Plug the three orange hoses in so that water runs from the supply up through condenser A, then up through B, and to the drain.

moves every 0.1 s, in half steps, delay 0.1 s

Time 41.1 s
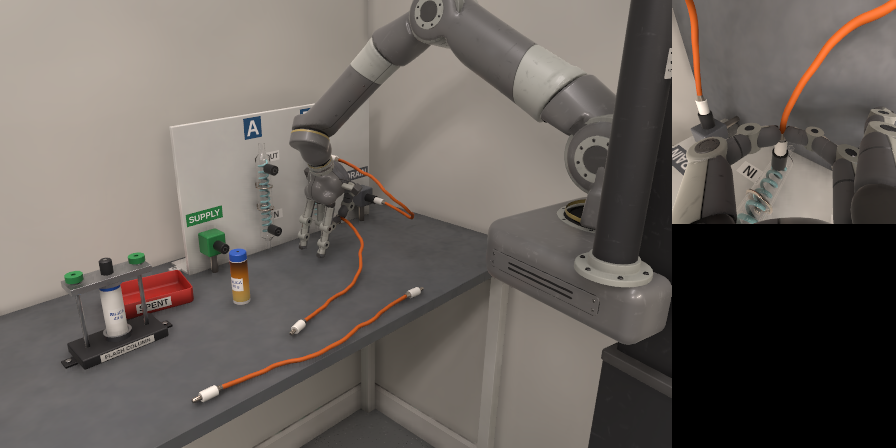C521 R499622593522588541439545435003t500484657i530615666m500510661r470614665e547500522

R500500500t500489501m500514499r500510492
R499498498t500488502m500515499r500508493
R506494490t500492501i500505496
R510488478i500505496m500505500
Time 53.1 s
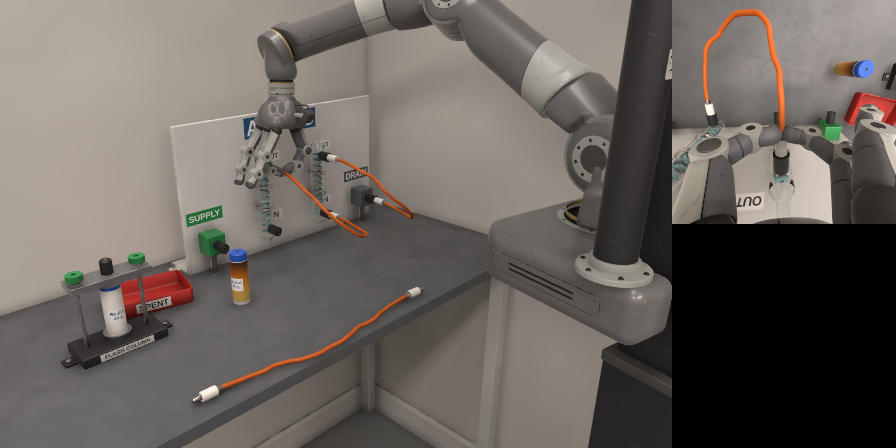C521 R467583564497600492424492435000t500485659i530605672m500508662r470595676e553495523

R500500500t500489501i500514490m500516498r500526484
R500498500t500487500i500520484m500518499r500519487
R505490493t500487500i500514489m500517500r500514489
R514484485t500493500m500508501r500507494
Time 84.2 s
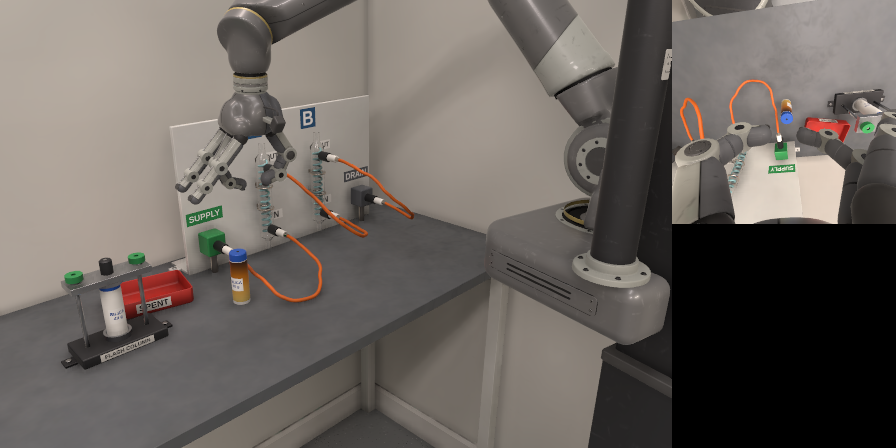C521 R460571503495600507416500445030t500473658i530624658m500526660r470625657e557470494

hold
hold
hold
hold
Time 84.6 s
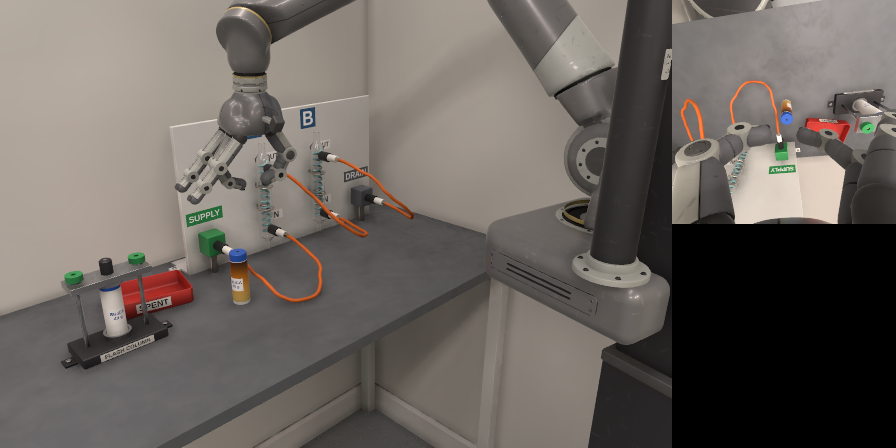C521 R460571503496600507416500446030t500473658i530624658m500526660r470625657e556471493

hold
hold
hold
hold
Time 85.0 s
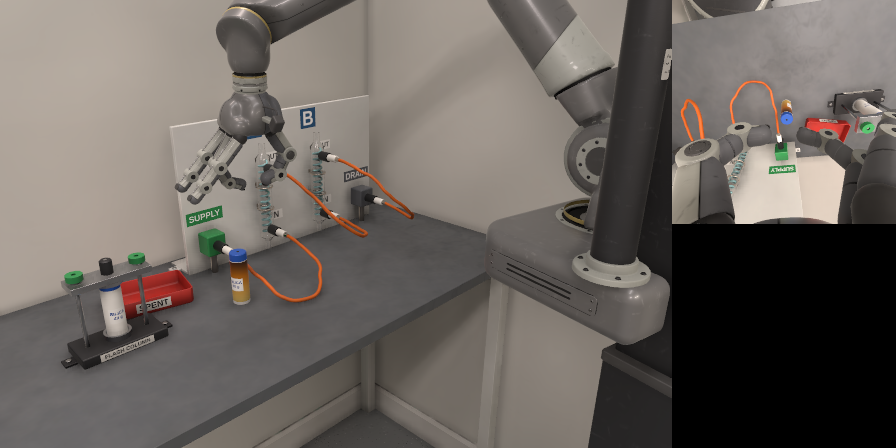C521 R460571503496600507416500446030t500473658i530624658m500526660r470625657e556471493

done
